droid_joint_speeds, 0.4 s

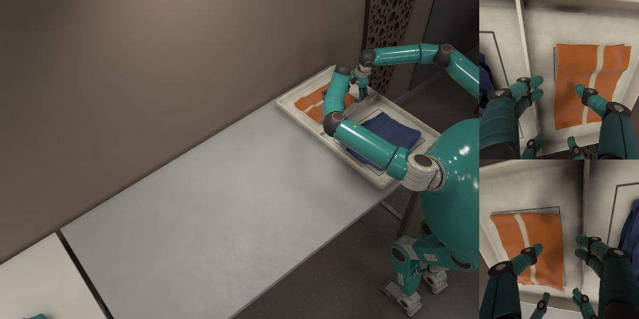R joints 120 37 -84 66 91 -79 -125, 645 -33 883, 19 1 -98, -98 -2 -19, 49, tips 0 -33 146, 12 32 147, -12 32 147. L joints 114 45 -78 73 -93 82 54, 645 97 879, 18 0 -98, 98 1 18, 49, tips 0 34 145, 12 -32 146, -12 -32 147. Torso joints 386. Base. Camera -423 1196 2367, 55 -31 -77, -56 -82 -7

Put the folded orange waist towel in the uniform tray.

[0.02, 0.01, 0.00, 0.04, -0.02, -0.01, 0.04, 0.61, 0.000, 0.000, 0.000, 0.000, 0.000, 0.000, 0.000, 0.000, 0.000, 0.01, 0.01, 0.00, 0.03, -0.01, 0.00, 0.02, 0.61, 0.000, 0.000, 0.000, 0.000, 0.000, 0.000, 0.000, 0.000, 0.000, 0.000, 0.000, 0.000, 0.000]
